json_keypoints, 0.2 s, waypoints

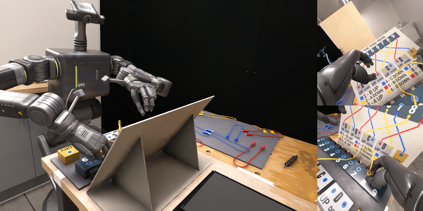R 518 -216 926, -20 43 -88, 94 34 -5, 5, tips 16 36 124, 24 57 124, 5 56 124, -10 43 56, -22 42 51. L 552 -54 1053, 62 -20 -76, -75 14 -64, 26, tips 15 -27 125, 23 -67 125, 6 -68 125, -10 -40 66, -21 -39 59. Base. Camera 997 -536 1292, -59 74 -32, 76 64 8
{"right": {"points": [542.6, -268.0, 1030.9, 506.4, -220.3, 926.2, 530.1, -211.7, 924.9], "thumb": [16.1, 36.5, 123.6], "index": [23.8, 57.0, 124.2], "middle": [4.8, 56.4, 124.3], "ring": [-10.0, 42.6, 55.9], "little": [-21.8, 41.7, 51.1]}, "left": {"points": [478.1, -29.6, 1144.9, 534.8, -50.2, 1038.7, 569.2, -56.8, 1068.2], "thumb": [15.2, -26.5, 124.6], "index": [23.4, -67.0, 125.1], "middle": [6.1, -67.6, 125.4], "ring": [-9.9, -40.5, 66.0], "little": [-21.1, -38.7, 59.4]}, "base": [0.0, 0.0, 0.000]}

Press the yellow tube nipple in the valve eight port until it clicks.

{"right": {"points": [536.5, -271.0, 1021.1, 506.5, -220.1, 916.2, 525.3, -213.3, 916.0], "thumb": [15.6, 59.4, 114.2], "index": [21.5, 47.1, 120.1], "middle": [5.0, 44.6, 118.4], "ring": [-10.1, 42.4, 55.9], "little": [-21.4, 41.6, 51.3]}, "left": {"points": [478.9, -29.8, 1144.8, 535.4, -50.4, 1038.5, 569.8, -57.0, 1067.8], "thumb": [15.1, -26.8, 124.6], "index": [23.4, -67.1, 125.5], "ring": [-9.9, -40.6, 66.0], "little": [-20.9, -38.6, 59.3]}, "base": [0.1, 0.0, 0.000]}
